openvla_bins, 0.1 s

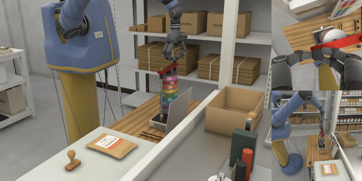R 226 -179 1614, 3 93 36, -81 23 -54, 23, tips 0 -25 158, 15 22 160, -15 21 160. Base. Camera 1556, -4 -93 -36

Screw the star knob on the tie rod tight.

128 128 128 131 165 142 14 128 128 128 128 128 128 128 128 128 128 128 128
